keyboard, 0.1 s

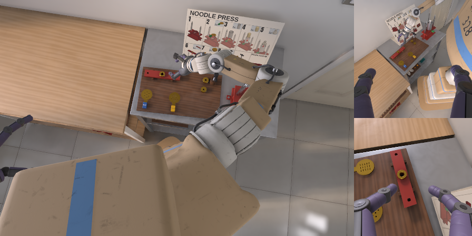R -17 1014 445, -52 80 30, 44 -5 90, 54, tips 0 -35 146, 0 35 146. L -333 557 46, 62 64 46, 58 1 -81, 126, tips 0 75 146, 0 -74 147. Base. Camera 1921, 0 98 19, 100 0 0

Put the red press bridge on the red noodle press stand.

R> a12 f14 q4 j1
